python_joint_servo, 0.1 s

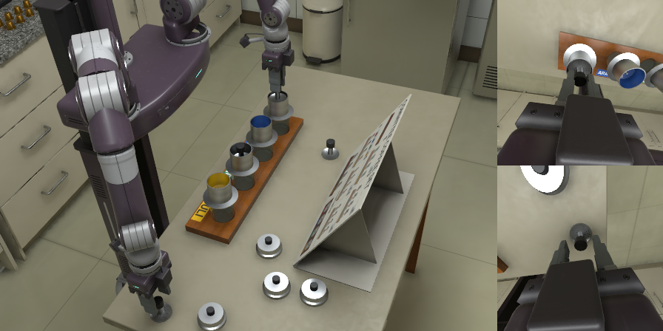R joints 50 44 34 82 0 21 -50, 321 -494 55, 0 0 -100, 0 -100 0, 47. L joints 1 5 38 117 1 20 -2, 331 190 185, -1 0 -100, 0 -100 0, 24. Torso joints 831. Base. Camera 892 -1071 1137, -35 65 -67, 91 42 -7
right.servo_j([0.865, 0.764, 0.588, 1.428, 0.008, 0.362, -0.869])
right.gripper.move(0.047)
left.servo_j([0.014, 0.096, 0.670, 2.040, 0.014, 0.344, -0.030])
left.gripper.move(0.024)
torso.move(0.831)
base.move(0.000, 0.000, 0.000)

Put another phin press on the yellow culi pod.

right.servo_j([0.867, 0.767, 0.587, 1.425, 0.009, 0.365, -0.870])
right.gripper.move(0.011)
left.servo_j([0.016, 0.132, 0.699, 2.024, 0.016, 0.292, -0.034])
left.gripper.move(0.011)
